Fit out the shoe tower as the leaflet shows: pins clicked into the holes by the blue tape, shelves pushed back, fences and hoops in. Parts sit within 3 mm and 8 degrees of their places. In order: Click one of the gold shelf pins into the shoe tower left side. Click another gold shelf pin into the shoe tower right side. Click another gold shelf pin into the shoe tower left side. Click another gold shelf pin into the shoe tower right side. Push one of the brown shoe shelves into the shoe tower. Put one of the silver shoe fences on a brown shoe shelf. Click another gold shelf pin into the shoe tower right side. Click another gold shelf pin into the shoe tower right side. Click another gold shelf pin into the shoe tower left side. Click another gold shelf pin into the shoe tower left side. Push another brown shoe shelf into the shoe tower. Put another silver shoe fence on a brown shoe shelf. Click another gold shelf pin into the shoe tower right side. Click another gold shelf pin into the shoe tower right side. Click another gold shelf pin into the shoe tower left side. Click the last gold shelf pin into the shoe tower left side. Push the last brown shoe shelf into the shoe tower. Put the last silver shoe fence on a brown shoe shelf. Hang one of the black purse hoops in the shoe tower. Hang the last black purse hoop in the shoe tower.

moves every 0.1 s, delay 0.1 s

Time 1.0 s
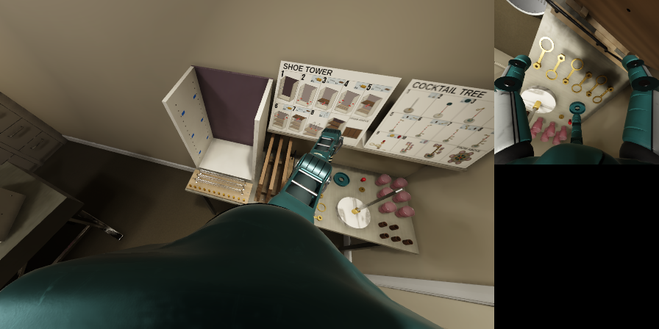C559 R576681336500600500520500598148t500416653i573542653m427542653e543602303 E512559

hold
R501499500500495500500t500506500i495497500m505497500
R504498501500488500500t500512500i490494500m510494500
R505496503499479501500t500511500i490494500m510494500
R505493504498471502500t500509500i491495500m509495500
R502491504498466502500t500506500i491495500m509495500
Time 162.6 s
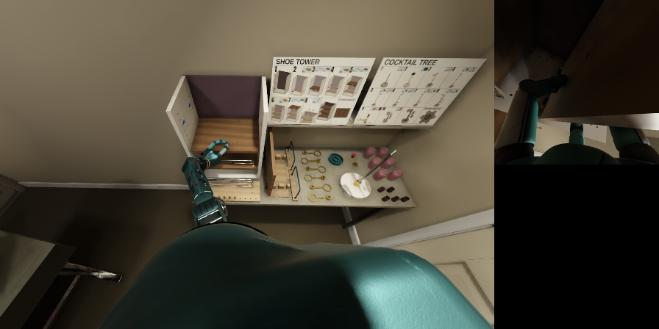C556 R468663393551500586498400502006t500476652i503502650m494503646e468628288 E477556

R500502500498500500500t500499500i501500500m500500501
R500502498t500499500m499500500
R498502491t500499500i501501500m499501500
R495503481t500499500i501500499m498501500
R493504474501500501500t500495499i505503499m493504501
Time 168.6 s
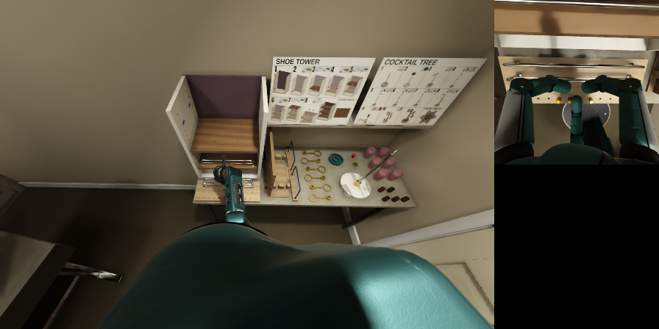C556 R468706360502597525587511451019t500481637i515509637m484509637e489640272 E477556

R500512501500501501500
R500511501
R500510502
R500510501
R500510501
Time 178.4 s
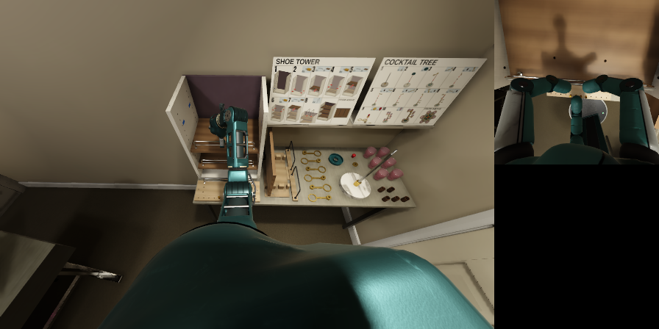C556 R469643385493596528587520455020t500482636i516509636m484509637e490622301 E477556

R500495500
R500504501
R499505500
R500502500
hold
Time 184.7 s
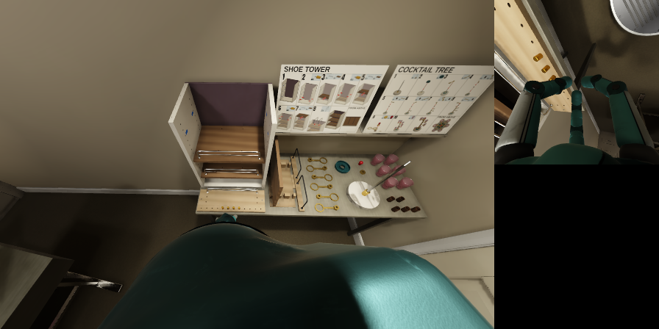C556 R473713303495594534422517440018t500483652i515509652m485509652e506644227 E477556

B546500500
B534500500
B519500500
hold
hold
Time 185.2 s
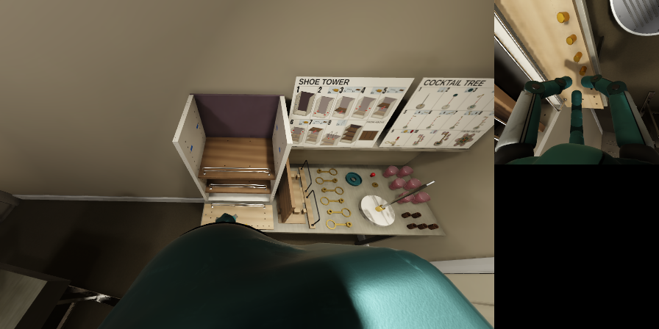C556 R473713303495594533422517440018t500483652i515509652m485509652e506644226 E477556

hold
hold
hold
hold
hold
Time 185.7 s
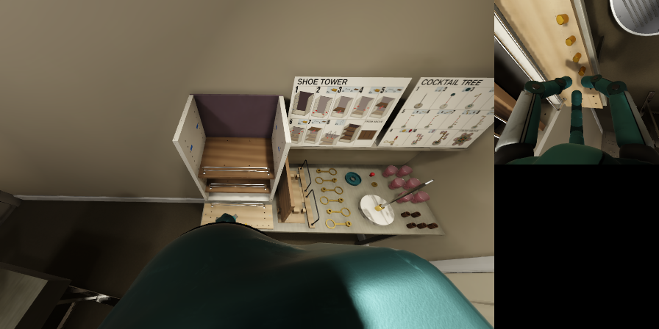C556 R473713304495594534422517440018t500483652i515509652m485509652e505644228 E477556

hold
hold
R500507499
R500516500
R500519501
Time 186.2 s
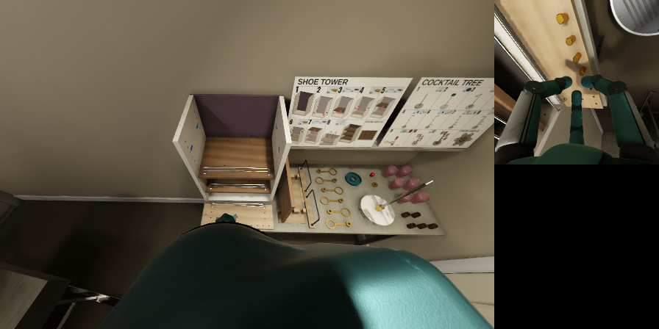C556 R473714304495594534422517440018t500483652i515509652m485509652e505644228 E477556

R500519500
R500516500
R500513500
R500507500
hold
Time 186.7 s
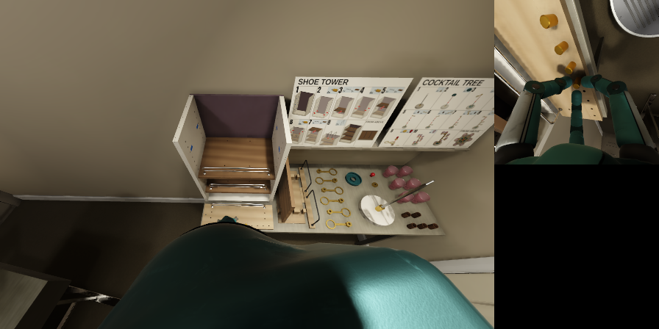C556 R473723304495594534422517440018t500483652i515509652m485509652e503645230 E477556

R500500500
hold
Rt500502500i498499500m502499500
Rt500504500i496498500m504498500
Rt500504500
Rt500504500i496498500m504498500
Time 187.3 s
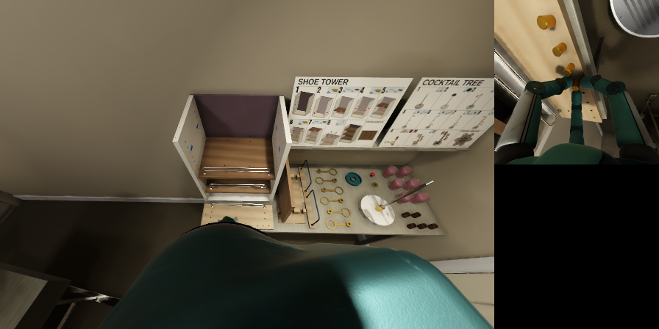C556 R473724304495594534422517440013t500485652i513507652m487508652e503645230 E477556

Rt500504500i496498500m504498500
Rt500501500i499500500m501500500
Rt500506497i492495495m509495495
Rt500512493i484491490m516491489
R500499500t500517490i479488485m522488485
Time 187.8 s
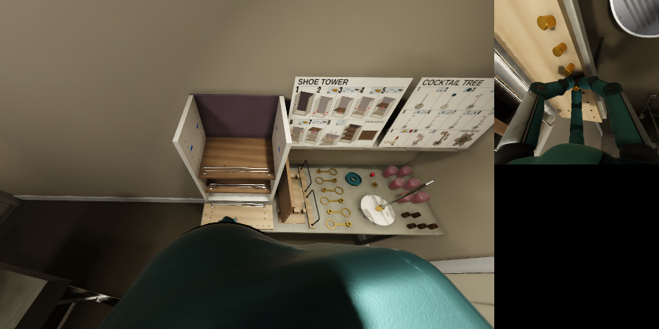C556 R473724303495594534422517440008t500487652i510506652m489506652e503645230 E477556

R500493500i480489486
R500486500t500515491i481489487m520488486
R500481501
R500478501500500499500
R500470504499502495500
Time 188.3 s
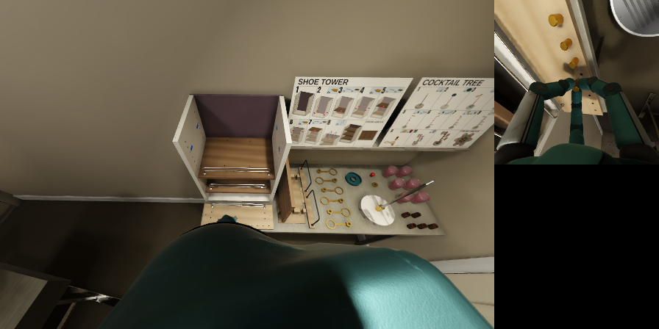C556 R473717304495594534422517440006t500488651i509505651m490506652e504644229 E477556

R501461508498502491500
R504452513499502487500
R508445517500501483500
R511444520501500482500
R514445522502500481500
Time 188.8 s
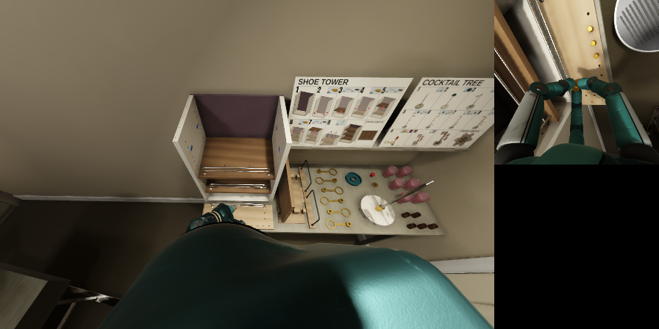C556 R476693310517593532426534442006t500488651i509505651m490506652e501645233 E477556

R516446524502499480500
R517447525502498479500
R518448527503498478500
R518450529503498478500
R518452532502498477500
